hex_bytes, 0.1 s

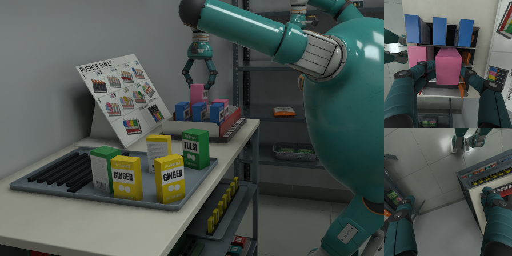R 399 153 1567, 0 100 1, -64 1 -77, 126, tips 0 -75 146, 12 74 147, -12 74 147. L 16 229 1387, -6 99 -13, -94 -1 33, 40, tips 0 29 145, 12 -28 147, -12 -28 146. Base. Camera 400, -1 27 96, 100 4 0

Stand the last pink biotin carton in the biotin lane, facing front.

8008008008008008000008008008008008008008008008007E37FB81A800800800CCD800800800800800800800800800800800800
